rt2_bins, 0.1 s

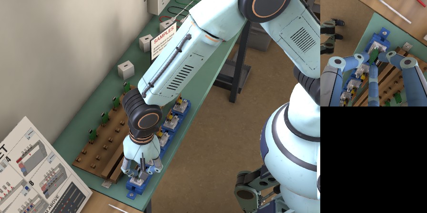R 401 245 81, 4 1 -100, 98 -21 4, 21, tips 0 -18 146, 16 10 147, -17 9 147. Base. Camera 215 805 1031, 15 -63 -76, -97 -23 0

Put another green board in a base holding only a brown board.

0 130 127 133 128 128 128 212 128 126 128 130 129 128 127 129 128 128 128 128
